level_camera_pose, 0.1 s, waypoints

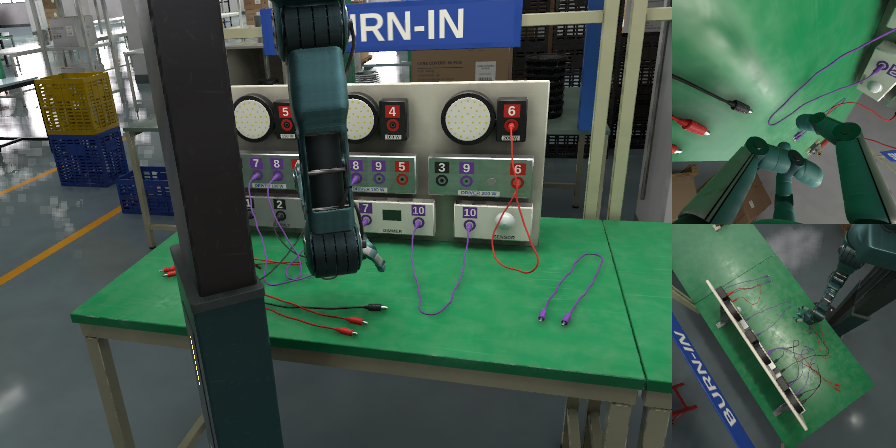R 39 585 1149, 70 70 11, 69 -71 16, 37, tips 0 30 106, 22 13 153, -22 13 152. Base. Camera 676, -3 39 92, 100 7 0
R510646537570570511569429516037t500500500i500500500m500500500 B500500500

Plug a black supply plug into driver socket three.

R506649533571570503570429506039
